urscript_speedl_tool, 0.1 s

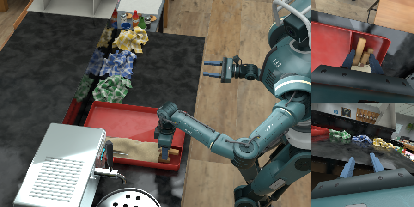R 253 1328 1716, -99 2 15, 13 -42 90, 47. L 56 1322 1188, 0 100 1, -19 1 -98, 43. Base. Camera 1359, 1 67 74, 100 -1 0

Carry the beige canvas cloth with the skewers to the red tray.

speedl(in_tool([0.000, 0.000, 0.000, 0.00, 0.00, 0.00]), a=5) # right
rq_move(146) # right
speedl(in_tool([0.000, 0.000, 0.000, 0.00, 0.00, 0.00]), a=5) # left
rq_move(166) # left
set_base([0.000, 0.000, 0.00])
